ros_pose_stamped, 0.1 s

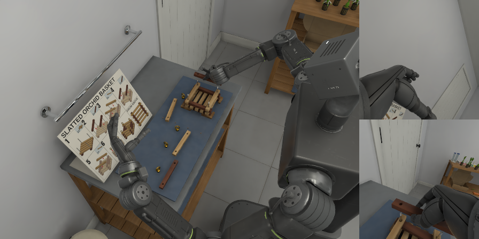R 483 -497 149, 50 -10 -86, -15 -99 3, 7, tips 13 25 104, 13 50 105, 5 38 53, -9 35 47, -18 35 43. L 567 115 511, -7 -99 15, -95 2 -30, 81, tips 13 10 103, 18 -89 104, 3 -89 105, -11 -90 102, -24 -88 86. Base. Camera 280 551 1195, 19 -57 -80, -95 -30 0
right_pose: {position: {x: 0.4828, y: -0.4975, z: 0.1494}, orientation: {x: 0.961, y: -0.068, z: 0.265, w: 0.036}}
right_gripper: {position: 0.0068}
right_thumb: {thumb_x: 0.0126, thumb_y: 0.0247, thumb_z: 0.1042}
right_index: {index_x: 0.0131, index_y: 0.0500, index_z: 0.1053}
right_middle: {middle_x: 0.0054, middle_y: 0.0382, middle_z: 0.0527}
right_ring: {ring_x: -0.0088, ring_y: 0.0355, ring_z: 0.0474}
right_little: {little_x: -0.0182, little_y: 0.0351, little_z: 0.0430}
left_pose: {position: {x: 0.5668, y: 0.1152, z: 0.5107}, orientation: {x: 0.365, y: -0.539, z: 0.597, w: 0.470}}
left_gripper: {position: 0.0806}
left_thumb: {thumb_x: 0.0126, thumb_y: 0.0103, thumb_z: 0.1033}
left_index: {index_x: 0.0178, index_y: -0.0890, index_z: 0.1043}
left_middle: {middle_x: 0.0033, middle_y: -0.0895, middle_z: 0.1053}
left_ring: {ring_x: -0.0106, ring_y: -0.0901, ring_z: 0.1021}
left_little: {little_x: -0.0236, little_y: -0.0879, little_z: 0.0857}
base: {forward: 0.0000, left: 0.0000, turn_left: 0.000}

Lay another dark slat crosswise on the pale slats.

right_pose: {position: {x: 0.4826, y: -0.4982, z: 0.1291}, orientation: {x: 0.962, y: -0.069, z: 0.263, w: 0.038}}
right_gripper: {position: 0.0000}
right_thumb: {thumb_x: 0.0144, thumb_y: 0.0396, thumb_z: 0.0997}
right_index: {index_x: 0.0160, index_y: 0.0361, index_z: 0.1004}
right_middle: {middle_x: 0.0054, middle_y: 0.0382, middle_z: 0.0526}
right_ring: {ring_x: -0.0086, ring_y: 0.0353, ring_z: 0.0472}
right_little: {little_x: -0.0179, little_y: 0.0351, little_z: 0.0429}
left_pose: {position: {x: 0.5672, y: 0.1155, z: 0.5104}, orientation: {x: 0.364, y: -0.539, z: 0.597, w: 0.470}}
base: {forward: -0.0001, left: 0.0000, turn_left: 0.000}
